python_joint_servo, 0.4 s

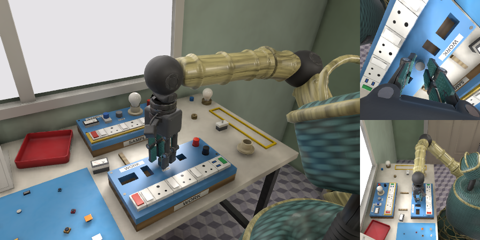R joints 124 11 100 110 -53 -93 -21, 419 188 77, 1 0 -100, 83 56 0, 31. Torso joints 223. Camera -81 334 509, 80 -30 -52, -32 -94 5
arm.servo_j([2.162, 0.190, 1.745, 1.918, -0.933, -1.623, -0.368])
arm.gripper.move(0.031)
torso.move(0.223)

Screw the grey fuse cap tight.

arm.servo_j([2.039, 0.165, 1.862, 1.924, -1.013, -1.723, -0.994])
arm.gripper.move(0.017)
